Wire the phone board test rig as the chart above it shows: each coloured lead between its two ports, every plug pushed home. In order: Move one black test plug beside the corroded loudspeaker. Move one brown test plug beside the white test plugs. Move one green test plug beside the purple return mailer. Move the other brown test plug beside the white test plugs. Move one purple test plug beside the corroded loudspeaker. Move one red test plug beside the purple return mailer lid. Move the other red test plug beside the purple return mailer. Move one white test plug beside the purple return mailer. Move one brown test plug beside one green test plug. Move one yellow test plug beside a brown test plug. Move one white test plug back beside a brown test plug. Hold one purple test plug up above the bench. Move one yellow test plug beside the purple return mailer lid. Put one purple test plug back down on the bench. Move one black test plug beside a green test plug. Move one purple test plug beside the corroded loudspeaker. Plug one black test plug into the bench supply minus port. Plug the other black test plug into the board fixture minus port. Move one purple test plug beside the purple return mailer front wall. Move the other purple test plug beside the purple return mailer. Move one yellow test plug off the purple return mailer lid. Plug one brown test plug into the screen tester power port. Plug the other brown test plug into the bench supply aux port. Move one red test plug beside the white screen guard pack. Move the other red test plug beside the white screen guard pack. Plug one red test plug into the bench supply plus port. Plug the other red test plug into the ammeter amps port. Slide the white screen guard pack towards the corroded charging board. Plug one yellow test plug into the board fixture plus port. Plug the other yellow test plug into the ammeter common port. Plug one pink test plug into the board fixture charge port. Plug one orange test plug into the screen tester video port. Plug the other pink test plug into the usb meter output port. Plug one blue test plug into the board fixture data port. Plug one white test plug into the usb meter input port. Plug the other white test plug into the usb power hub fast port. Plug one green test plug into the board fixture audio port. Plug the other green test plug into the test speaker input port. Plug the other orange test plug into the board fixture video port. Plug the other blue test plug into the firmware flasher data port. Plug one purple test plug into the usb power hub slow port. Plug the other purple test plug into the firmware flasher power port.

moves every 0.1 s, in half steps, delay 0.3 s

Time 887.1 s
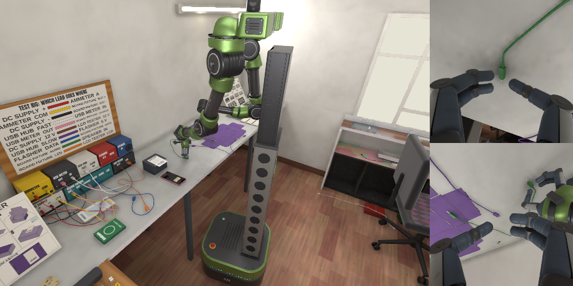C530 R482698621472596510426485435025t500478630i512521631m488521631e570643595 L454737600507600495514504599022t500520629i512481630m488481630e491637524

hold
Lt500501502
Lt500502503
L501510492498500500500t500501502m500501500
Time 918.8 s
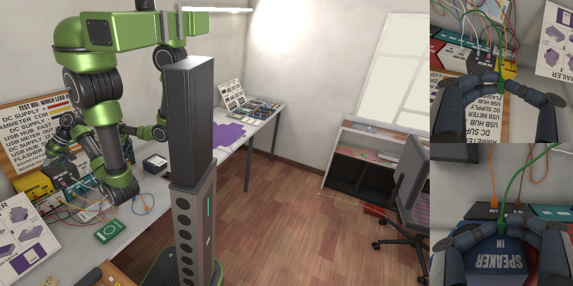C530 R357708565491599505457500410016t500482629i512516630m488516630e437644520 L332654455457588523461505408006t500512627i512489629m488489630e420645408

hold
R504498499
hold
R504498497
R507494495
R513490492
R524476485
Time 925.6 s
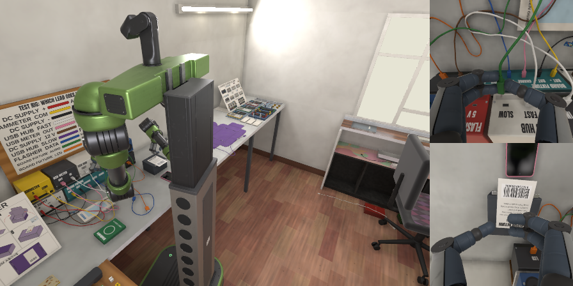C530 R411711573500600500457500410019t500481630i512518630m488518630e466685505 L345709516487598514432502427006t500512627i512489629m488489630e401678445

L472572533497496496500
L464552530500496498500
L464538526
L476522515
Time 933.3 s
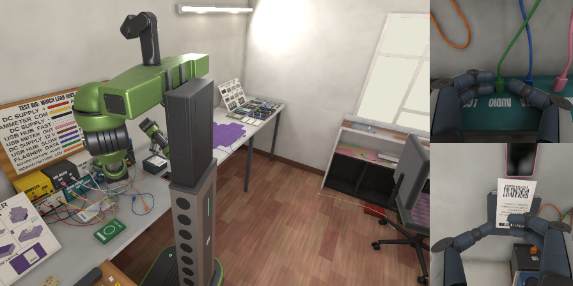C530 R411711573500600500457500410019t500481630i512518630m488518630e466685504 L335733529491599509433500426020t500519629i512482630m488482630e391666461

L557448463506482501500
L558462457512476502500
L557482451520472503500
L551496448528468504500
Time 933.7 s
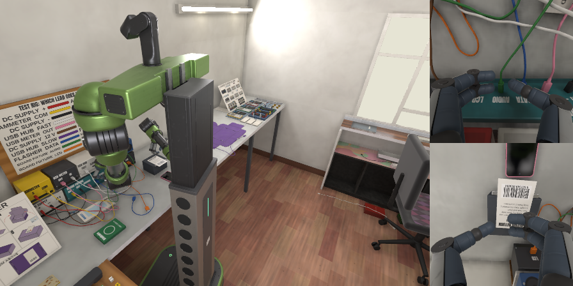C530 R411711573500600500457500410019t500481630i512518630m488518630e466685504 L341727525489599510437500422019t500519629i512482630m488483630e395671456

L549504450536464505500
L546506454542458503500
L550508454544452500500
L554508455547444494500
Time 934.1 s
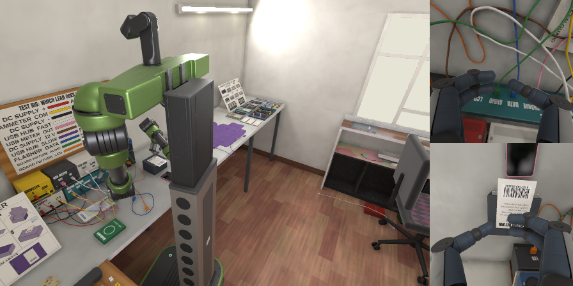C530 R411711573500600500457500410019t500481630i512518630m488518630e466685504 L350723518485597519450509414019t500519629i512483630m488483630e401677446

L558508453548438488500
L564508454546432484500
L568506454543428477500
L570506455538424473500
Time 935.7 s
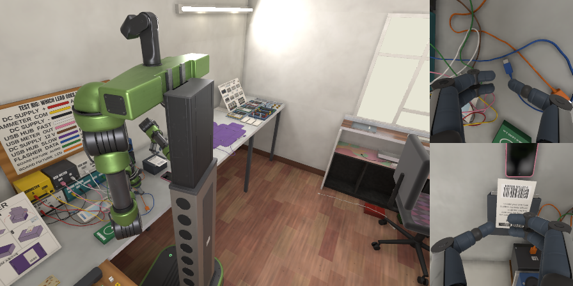C530 R411711573500600500457500410019t500481630i512518630m488518630e466685505 L391727493473593526590534473019t500519629i512483630m488483630e420686404

L546498456473450474500
L546498454477450479500
L546500456480448481500
L548502460486444486500
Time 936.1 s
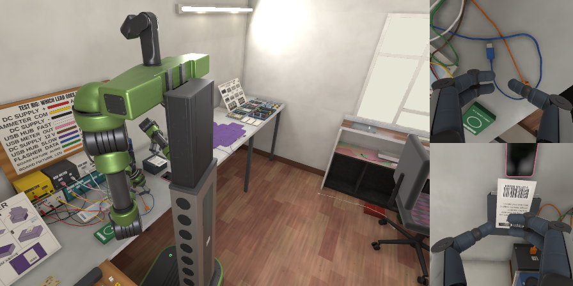C530 R411711573500600500457500410019t500481630i512518630m488518630e466685505 L399727486485599507599515500019t500519629i512483630m488483630e420686403

L547504464491444489500
L545508465495444491500
L541512467499448494500
L536518472501458496500
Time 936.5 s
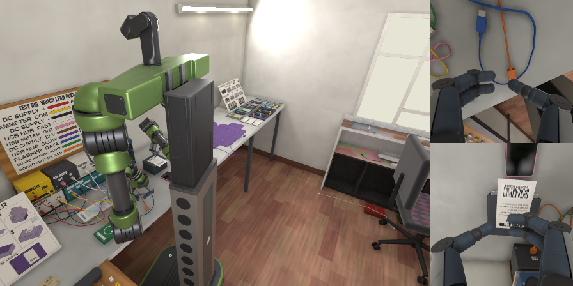C530 R411711573500600500457500410019t500481630i512518630m488518630e466685505 L407727479495600494596506529019t500519629i512483630m488483630e422685399

L529522480502468500500
L518518486502480500500
L509512493
hold
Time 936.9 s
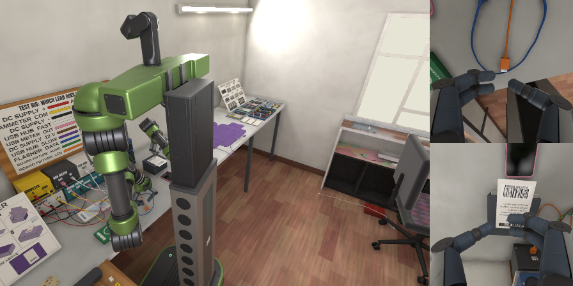C530 R411711573500600500457500410019t500481630i512518630m488518630e466685505 L414729474501600492584504554019t500519629i512483630m488483630e424683389

hold
hold
hold
hold
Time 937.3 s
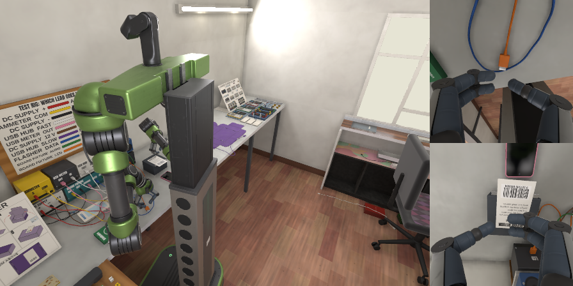C530 R411711573500600500457500410019t500481630i512518630m488518630e466685505 L415731473501600492581504559019t500519629i512483630m488483630e425682385

hold
hold
L502500500
hold
hold
hold
Lt500504500i500495500m500495500
Lt500505500m500494500
Li500495500
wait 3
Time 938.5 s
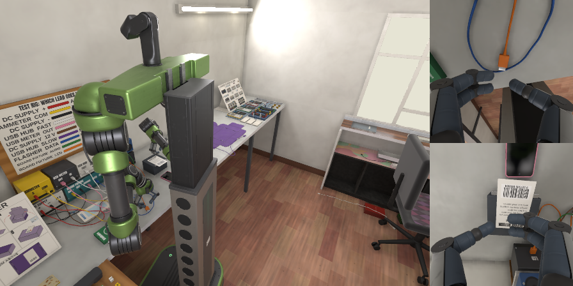C530 R411711573500600500457500410019t500481630i512518630m488518630e466685505 L415731473501600492581504559025t500522629i512480630m488480630e425682385

L495514509500504500500
L488528519500506500500
L483544526500508500500
L483552526500508500500
L488550519
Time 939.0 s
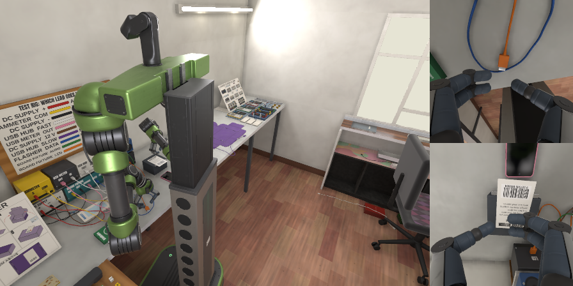C530 R411711573500600500457500410019t500481630i512518630m488518630e466685505 L415732473501600492581504559030t500524629i512477631m488477630e425682385

L495544509500504502500
L500536502
L500530500
hold
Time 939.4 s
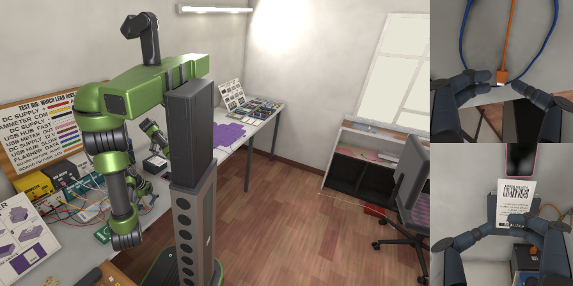C530 R411711573500600500457500410019t500481630i512518630m488518630e466685505 L412739478501600492583504555030t500524629i512477631m488477630e424684390

L498516498500500500500t500501502
Lt500502503
Lt500503504
Li500500501
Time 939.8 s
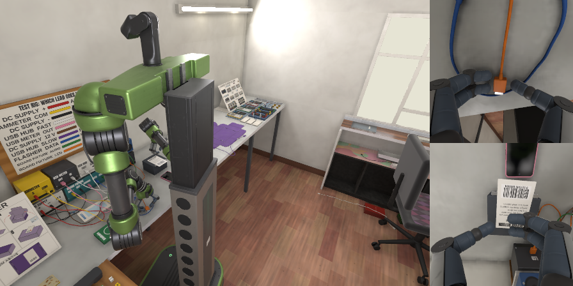C530 R412711573500600500457500410019t500481630i512518630m488518630e466685505 L412743478500600493584504554029t500522627i512477630m488477630e424684391

hold
Lt500498503i500504501m500505500
hold
Lt500498502i500505500
Lt500497502i500505500m500505500
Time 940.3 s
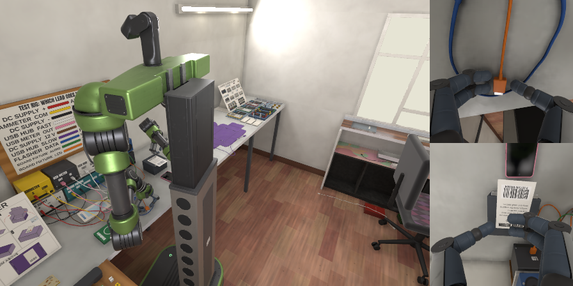C530 R412711573500600500457500410019t500481630i512518630m488518630e466685505 L412743478501600494584503554028t500522627i512477630m488477630e424684391

Li500505500m500505500
Lm500505500
Lt500503502i500504501m500499500
Li500504501m500499500
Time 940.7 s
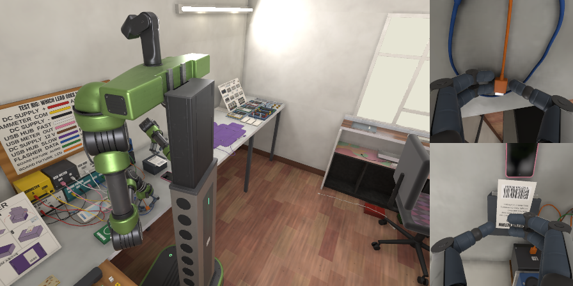C530 R412711573500600500457500410019t500481630i512518630m488518630e466685505 L413743479501600494584503554021t500520627i512482630m488482630e424684391

Li500504501
Lt500503503i500504501
Li500499501m500501500
Lt500499501i500501500m500503499
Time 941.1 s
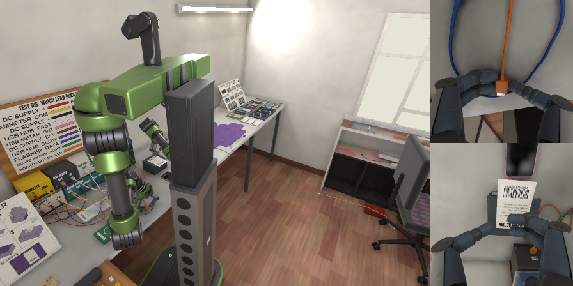C530 R412711573500600500457500410019t500481630i512518630m488518630e466685505 L412743479501600493584503554017t500519627i512486630m488483631e424684391

Lt500496500i500503499m500506498
Lt500494499i500504498m500506497
hold
Li500504499m500505498
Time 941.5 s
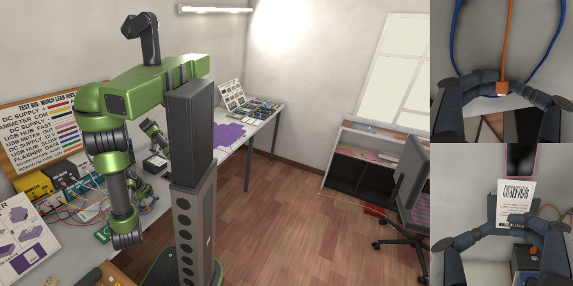C530 R412711573500600500457500410019t500481630i512518630m488518630e466685505 L412743479501600493584503554017t500520627i512488630m488484631e424684391

hold
Lt500496500
hold
hold
L499500494
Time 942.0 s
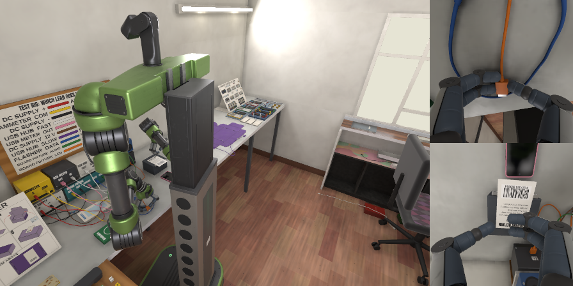C530 R412711573500600500457500410019t500481630i512518630m488518630e466685505 L412744479501600493584503554012t500517626i512491628m488486630e424684391

L499492494496500499500
L499482494496502498500
L500472498496504498500
L498458502496508498500t500494498i500504498m500506497
L495446505496510499500
L491432511500514500500
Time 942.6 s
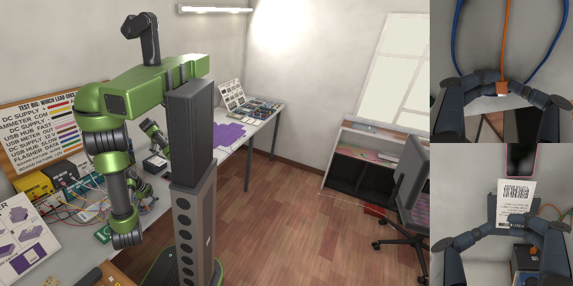C530 R411711573500600500457500410019t500481630i512518630m488518630e466685505 L412743478501600492584504554012t500517627i512491629m488486630e424684391

L488420515502518502500
L486414514504522502500
L484412516505524505500
L484414518509526507500
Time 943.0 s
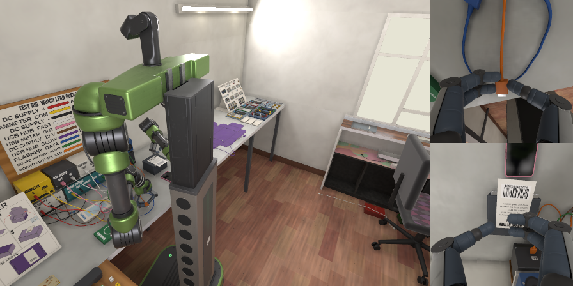C530 R411711573500600500457500410019t500481630i512518630m488518630e465685505 L411735479501600490587504550012t500517627i512491629m488486630e423684394

L483418522513528510500
L483432526519528510500
L482450530521528513500
L482470532522528515500
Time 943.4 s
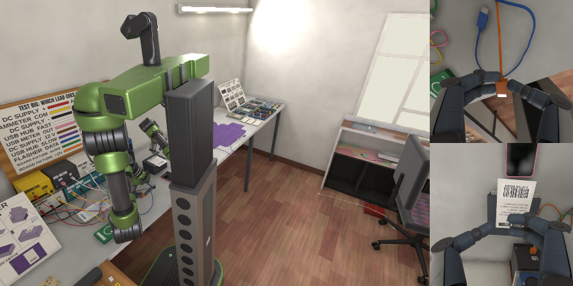C530 R411711573500600500457500410019t500481630i512518630m488518630e466685505 L408721482498600494592504538012t500517627i512491629m488486630e421685400

L482484530520530517500
L480494530520532519500
L476498529520534521500
L474502529519536523500
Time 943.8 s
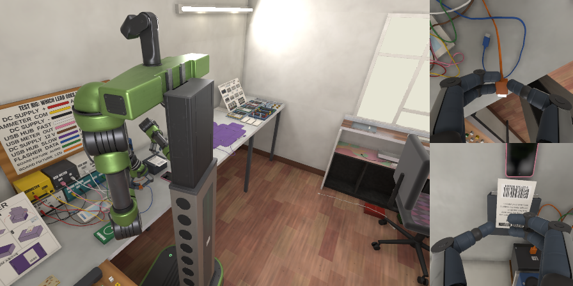C530 R411711573500600500457500410019t500481630i512518630m488518630e466685505 L405712487491599506597507524012t500517627i512491629m488486630e420686403

L472504529519538525500
L470504528519540529500
L468502528518544531500
L466502528516546532500
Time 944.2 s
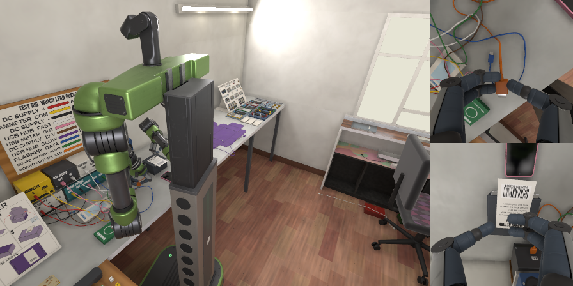C530 R411711573500600500457500410019t500481630i512518630m488518630e466685505 L401711492483597519598516507012t500517627i512491629m488486630e419686404

L462502525514548534500
L460502525512550536500
L458502525509552539500
L458502525507554539500
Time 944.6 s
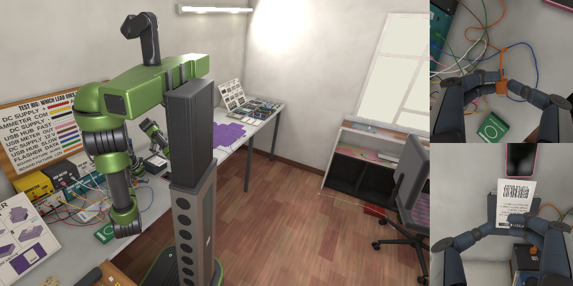C530 R411711573500600500457500410019t500481630i512518630m488518630e466685505 L396711497475591532595530489012t500517627i512491629m488486630e419686405

L456502527503556541500
L454502526499558540500
L452502528497558542500
L452500528493560541500
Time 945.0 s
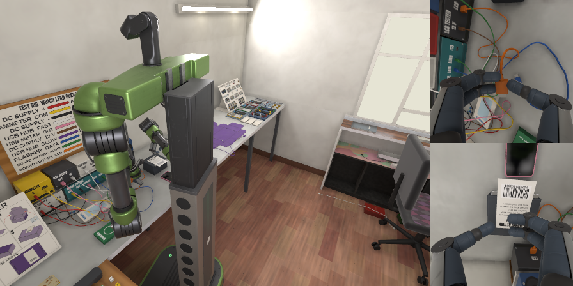C530 R411711573500600500457500410019t500481630i512518630m488518630e466685505 L389712502468582547578552464012t500517627i512491629m488486630e419686405

L450498530489562541500
L450498530483562540500
L450498530479562540500
L452498530475560537500
